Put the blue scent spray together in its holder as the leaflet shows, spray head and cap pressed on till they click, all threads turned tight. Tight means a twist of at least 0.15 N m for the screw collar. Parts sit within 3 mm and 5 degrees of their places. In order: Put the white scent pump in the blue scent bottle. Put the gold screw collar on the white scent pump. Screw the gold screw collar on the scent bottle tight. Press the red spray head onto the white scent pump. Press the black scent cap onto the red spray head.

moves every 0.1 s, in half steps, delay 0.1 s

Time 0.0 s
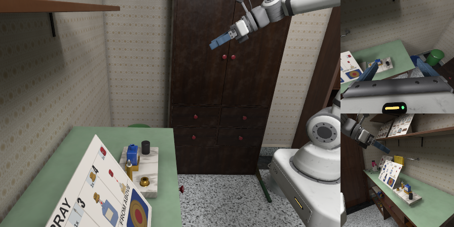C524 R539529470419557518522502597110e647484391

hold
R490510490501498497500
R472528475501494495500
R450548457501488490500
R436562445502484487460
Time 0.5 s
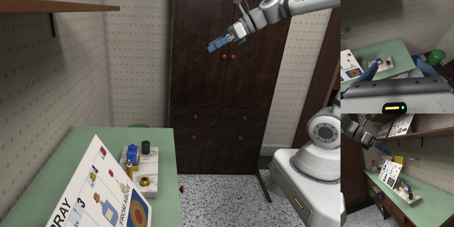C524 R534534465421559515519500598110e647483395

R429568437504482486460
R429570433504482486460
R429570433502482487460
R429572433502480487460
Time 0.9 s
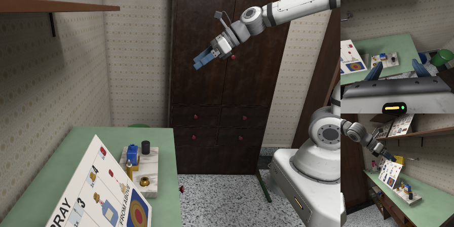C524 R520548453426567507507497600074e640481405

R428572436502480487460
R428570436502480487500
R428570436500480488500
R430570434500480488500
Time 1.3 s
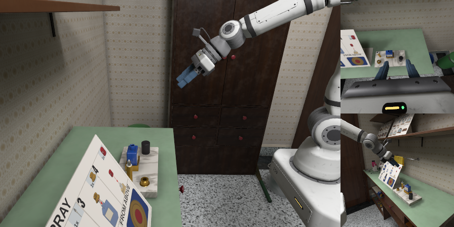C524 R506562440432573498493495600038e625480413

R428570436501480490500
R428570436501480490500
R430570434501480490500
R430570434501480490500
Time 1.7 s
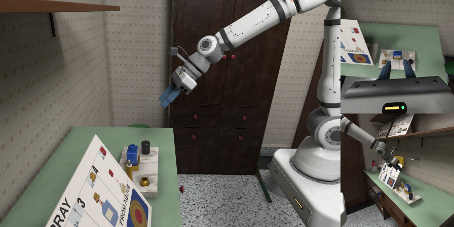C524 R492576427438578490479495598034e606483416

R430570434499478491500
R428572436498478489500
R429572437498480489500
R432572438499480491500
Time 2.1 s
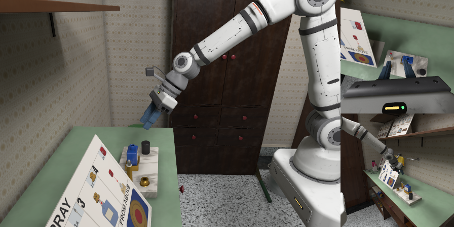C524 R477591414446583482465497594034e585491416

R441562446499482494500
R457546462498486497500
R474528478499492498500
R489516488499494498500
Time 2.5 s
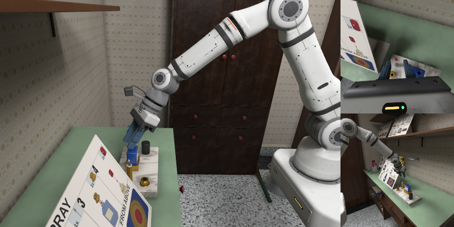C524 R468601405452584477456499590034e572498415

R493508492
R496504498
hold
R500500500
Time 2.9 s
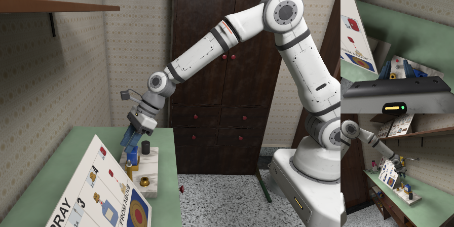C524 R467602404452585476455500589034e571499414

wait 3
R504518500
R508538498
R508554498
R503554498
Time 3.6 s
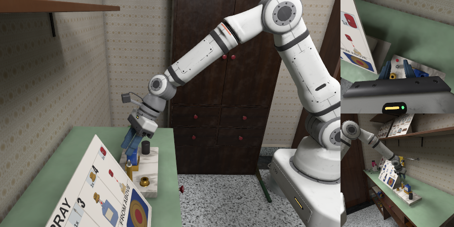C524 R468607404452585476455500589034e568501414

R502544499
R503530501
R503514501
hold
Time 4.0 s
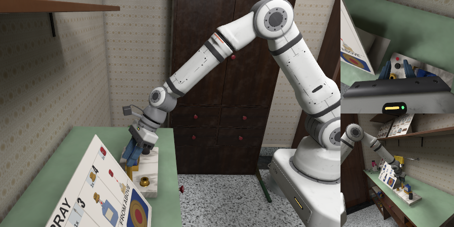C524 R468615404452585476454500589034e565503415

hold
R500500500500500500466
hold
hold
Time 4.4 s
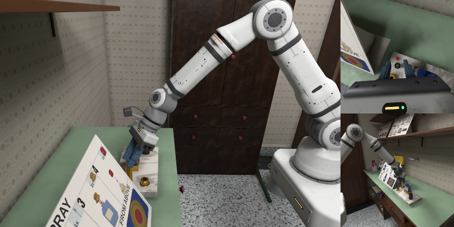C524 R469615404452585476454500589027e565504415

hold
hold
hold
hold
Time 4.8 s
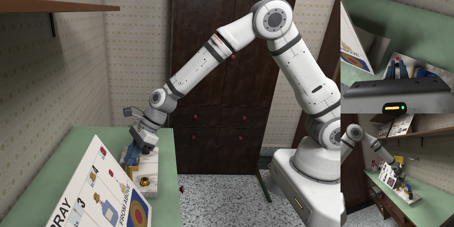C524 R469615404452585476454500589011e565504415

hold
R500474500
R500446500
R500414500500502500500
R500404504499506498500
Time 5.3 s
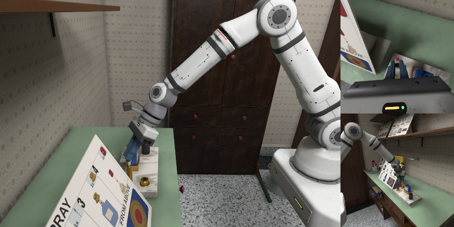C524 R469606404452584476455500589011e570500414

R497404527499514498500
R499416554500520500500
R499444582500522500500
R498470596500520500500
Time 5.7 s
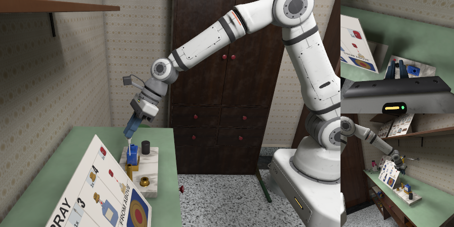C524 R468590413450584481466500594011e578495416

R497496583500516500500
R498506557500512500500
R500510528501508502500
R500508516
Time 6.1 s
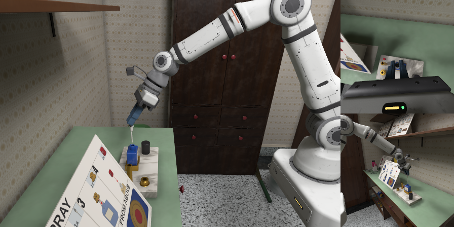C524 R468590426448584486474501597011e578495420

R500506507500502500500
hold
R500502500
hold
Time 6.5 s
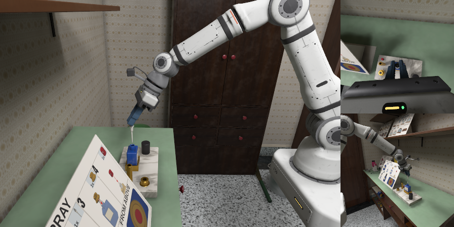C524 R468591427448584486475501597011e577495421

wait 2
R502524499
R503550501
R500568500
R498564501
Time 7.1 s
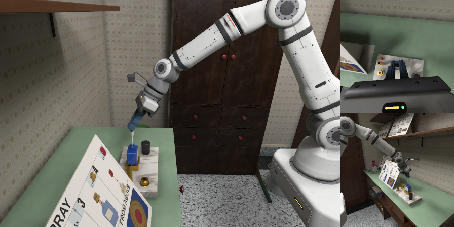C524 R468599427448584486475501597011e574498421

R500552500
R503540501
R503530501
R502526499502500499515
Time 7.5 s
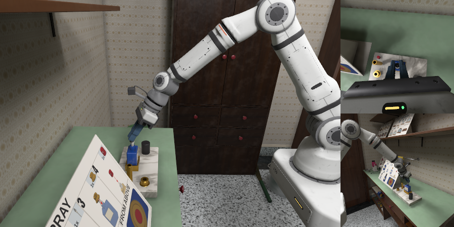C524 R468608427448584486475501597011e570501422

R500518500
hold
hold
hold
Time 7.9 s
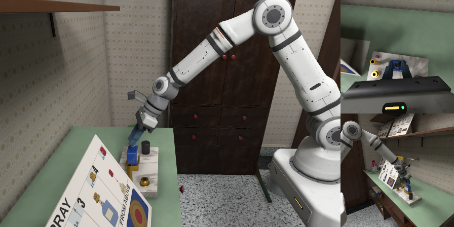C524 R468610427449585487475500597025e568502422

hold
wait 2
R502482496518470499516
R507466489537438497500
R514460476551412496500
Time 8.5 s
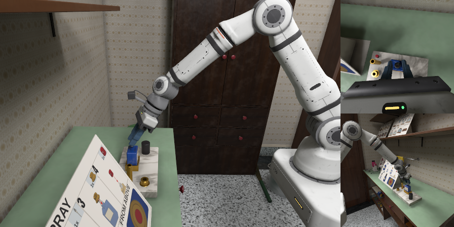C524 R468608427451586487463493593026e570501421

R523472464554402494500
R526492453553396492500
R528508449550394490500
R528524449545392490500
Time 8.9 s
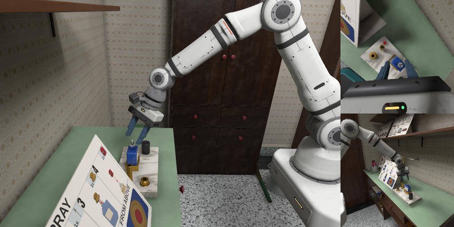C524 R473604419462592490414469541042e571499416

R526534453541390488500
R524540458537388488500
R522544462533388485500
R522550466529386486500
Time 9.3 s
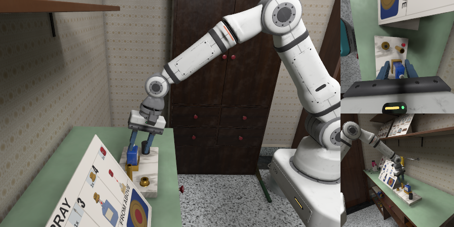C524 R478611410476597494411476462042e567502412

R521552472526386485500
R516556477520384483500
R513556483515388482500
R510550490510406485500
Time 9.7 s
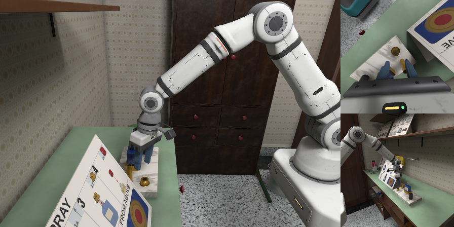C524 R481622404491600498465495407042e560509408

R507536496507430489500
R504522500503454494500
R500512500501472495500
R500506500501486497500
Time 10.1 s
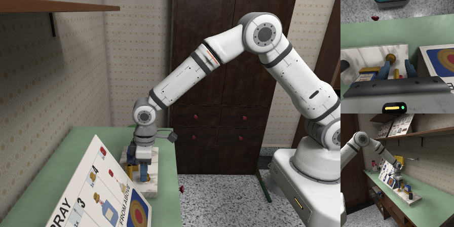C524 R483628403499600499509500400042e556513408

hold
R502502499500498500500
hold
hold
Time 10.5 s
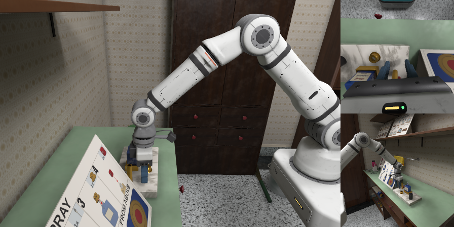C524 R483629403500600500513500401042e555513407

hold
R502498511500468500500
R502496520500434500500
R502496527500408500500
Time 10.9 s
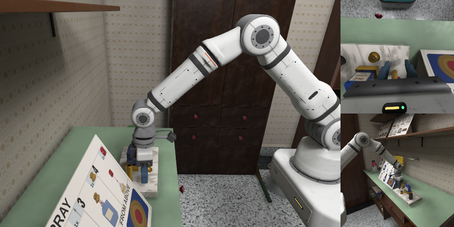C524 R483629405500600500527500404042e555513408

R502496527500398500500
R502498527500392500500
R503496529500392500500
R504496530500392500500
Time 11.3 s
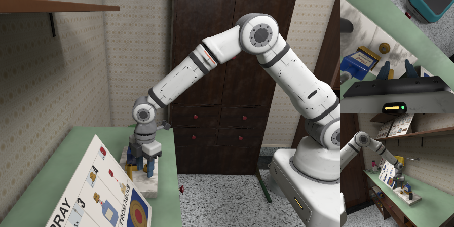C524 R483628410500600500583500444042e556512411

R503496529500392500500
R501498530500392500500
R501500530498392501500
R503500529498392501500
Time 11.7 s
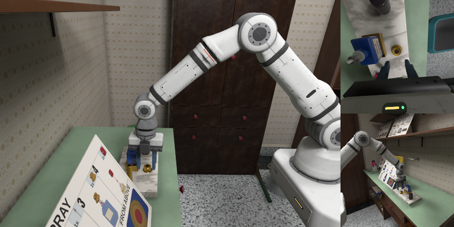C524 R483628416500600500599500515042e556512414

R503502529500394500500
R502502524501412502500
R502504515501434502500
R502504508500460500500
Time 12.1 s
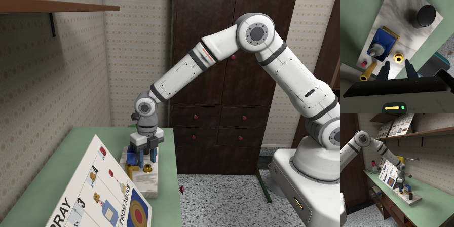C524 R484628421500600499569501572042e556512416

R500504504500476500500
R499504503500488500500
R501502502500494500500
R500500500500498500500
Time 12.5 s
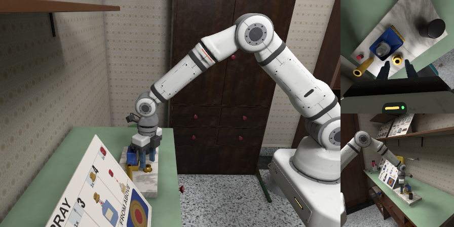C524 R484629422500600499556500583042e556513417

R500500500500498500500
hold
hold
R500512500
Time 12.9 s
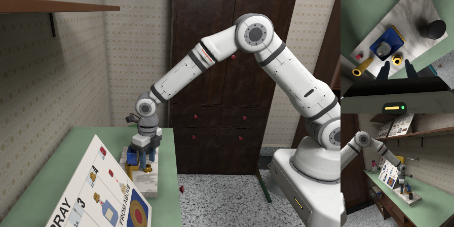C524 R484629422500600499555500583042e556513417

R500524500
R500528500
R500522500
R500512500501500502500
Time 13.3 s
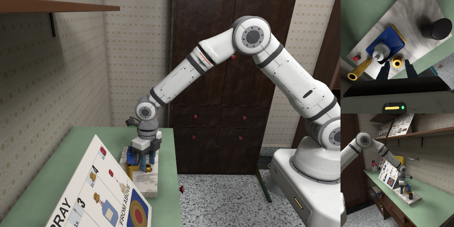C524 R484633422500600499555500583042e554515417

hold
hold
R502498499500500500460
R502498499500500500460
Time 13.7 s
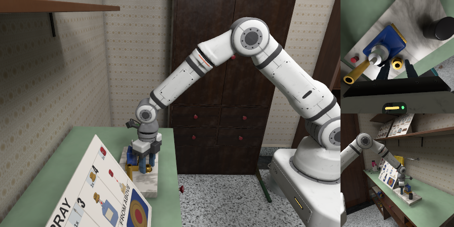C524 R484635422500600500555500583042e554515417

R500498500500500500460
hold
hold
hold
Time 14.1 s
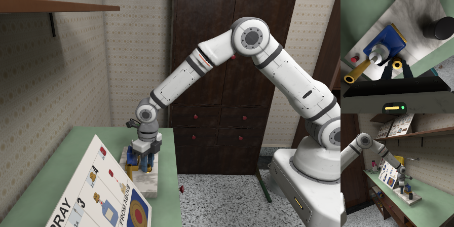C524 R484634422500600500555500583026e554515417

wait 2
R500478500500496500500
R500454500500492500500
R495426503500486500500
R491412505500484500500
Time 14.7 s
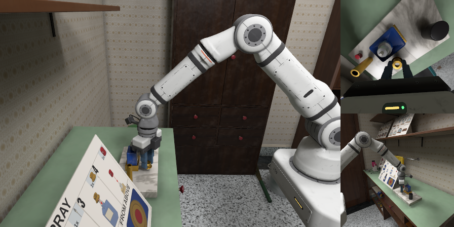C524 R483627422500600500551500586025e557512417

R482404508500482500500
R474406511500480500500
R458416515500480500500
R447430519501482497500
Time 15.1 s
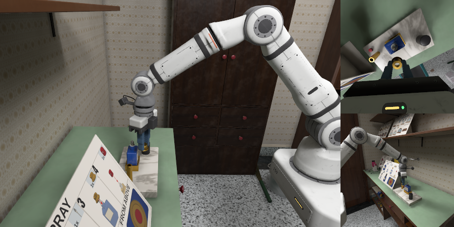C524 R478608424499600500539500592025e561508417

R451456519502486499500
R462482515500490500500
R477498509
R487504505
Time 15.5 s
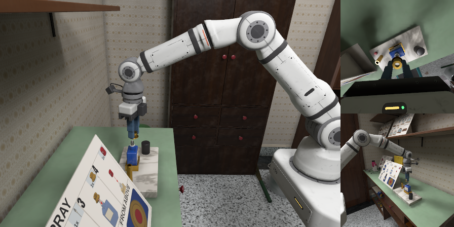C524 R470603427500600500532500595025e557512418

hold
R500502500500498500500
R500502500
hold
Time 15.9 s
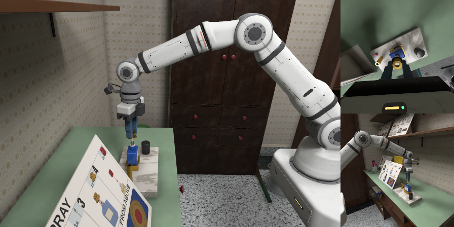C524 R469603427500600500531500595025e556513419

hold
hold
R502520499
R502538499
R502544499
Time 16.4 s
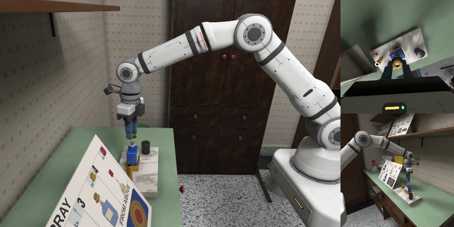C524 R469606427500600500531500595025e555514419

R500534500501500502500
R500526500
R500522500
R500514500
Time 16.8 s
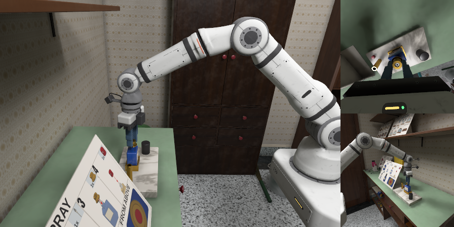C524 R469612427499600500531500595025e554515419

hold
hold
hold
R500504500500546500500
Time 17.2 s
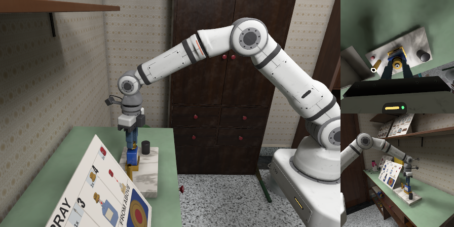C524 R469613427499600500531500595025e553516419

R500504500500592500500
R500504500500620500500
R500504500500622500500
R500504500500622500500
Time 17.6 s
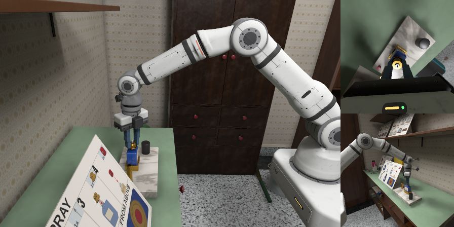C524 R469613427499600500585500552025e553516419

R500504500500622500500
R500504500498622501500
R500504500498622501500
R500504500498622501500
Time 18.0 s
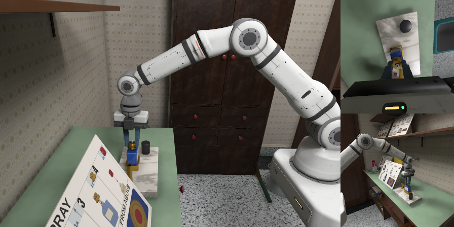C524 R469613427499600500598501482025e553516419

R500504500500622500500
R500504500500622500500
R500504500500622500500
R500504500498622501500
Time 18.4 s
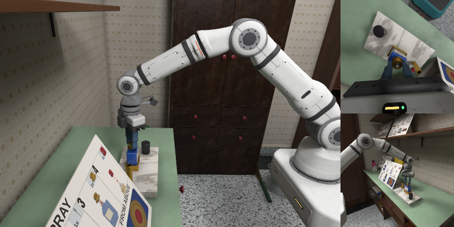C524 R469613427500600500544500410025e553516419

R500502500498622501500
R501502502500622500500
R502502499500622500500
R502502499500622500500
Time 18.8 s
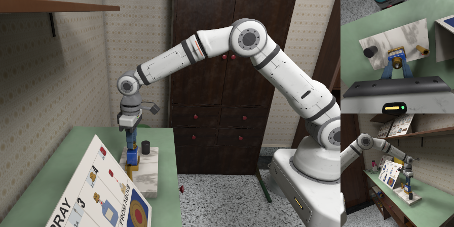C524 R469614427500600500463500407025e553516419

R502502499500622500500
R500502500500622500500
R500502500498622501500
R500502500498622501500
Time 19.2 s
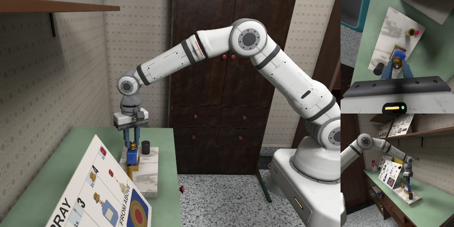C524 R469614427500600500406500465025e553516419

R500502500499622503500
R500502500501622502500
R500502500500622500500
R500502500500620500500
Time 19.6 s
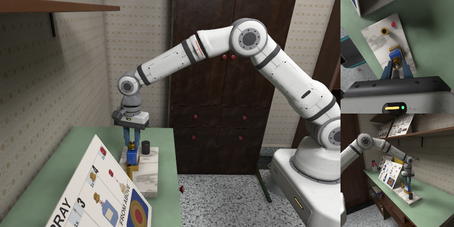C524 R469614427500600500411500546025e553516419

R500502500501620502500
R500502500501622502500
R500500500501614502510
R500500500501576502500
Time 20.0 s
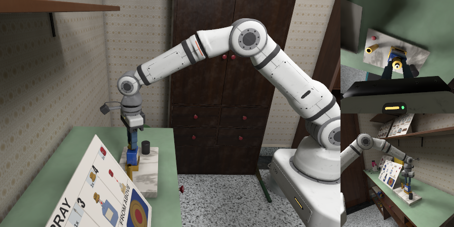C524 R470614427500600500473500596025e553516419

hold
R500500500500506500500
R500500500500492500500
R500500500500454500500
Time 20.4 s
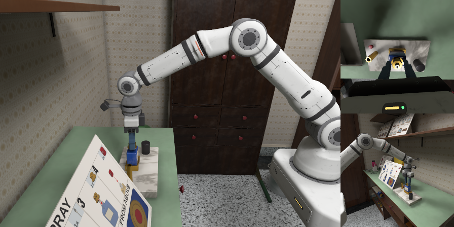C524 R469614427500600500485500599035e553516419

R500498500500412500500
R500496500500388500500
R500498500500382500500
R500500500500380500500
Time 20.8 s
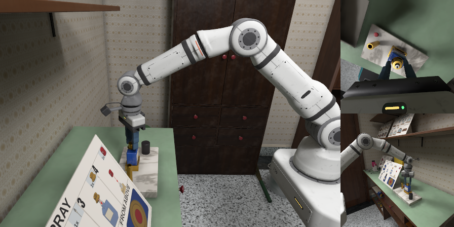C524 R469614427500600500426499567035e553516419

R500500500500380500500
R500500500500380500500
R500500500500382500500
R500500500500382500500
